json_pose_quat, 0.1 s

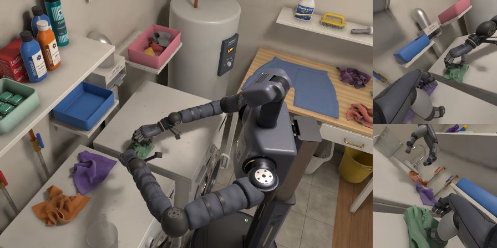R 580 -200 899, 52 22 -82, 67 49 56, 42, tips 15 18 125, 21 74 126, 4 75 125, -13 75 122, -28 77 110. L 572 -5 992, 0 -25 -97, -58 79 -21, 56, tips 15 -11 124, 21 -82 125, 4 -82 125, -13 -82 122, -28 -85 109. Base. Camera 344 934 2224, 1 -70 -71, -100 -7 6
{"right": {"position": [0.580, -0.200, 0.899], "rotation": [0.187, 0.450, 0.842, 0.230], "gripper": 0.042, "thumb": [0.015, 0.018, 0.125], "index": [0.021, 0.074, 0.126], "middle": [0.004, 0.075, 0.125], "ring": [-0.013, 0.075, 0.122], "little": [-0.028, 0.077, 0.110]}, "left": {"position": [0.572, -0.005, 0.992], "rotation": [0.041, 0.301, -0.945, 0.122], "gripper": 0.056, "thumb": [0.015, -0.011, 0.124], "index": [0.021, -0.082, 0.125], "middle": [0.004, -0.082, 0.125], "ring": [-0.013, -0.082, 0.122], "little": [-0.028, -0.085, 0.109]}, "base": [0.000, 0.000, 0.000]}

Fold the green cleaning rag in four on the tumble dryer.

{"right": {"position": [0.589, -0.196, 0.900], "rotation": [0.188, 0.450, 0.842, 0.230]}, "left": {"little": [-0.028, -0.084, 0.109]}}
